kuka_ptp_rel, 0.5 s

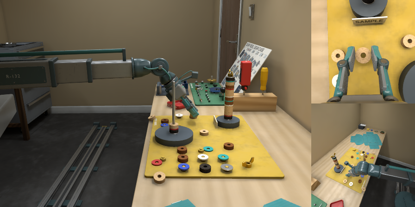R joints 8 90 106 130 -9 -54 16, 870 -137 59, 57 -20 -80, -34 -94 0, 32. Torso joints 554. Base. Camera 448 -1092 424, 25 92 -30, 96 -27 -3

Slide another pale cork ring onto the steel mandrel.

PTP_REL {A1 4.15, A2 8.04, A3 -11.7, A4 -12.4, A5 3.46, A6 -7.50, A7 -5.92}
GRIP(23.5)
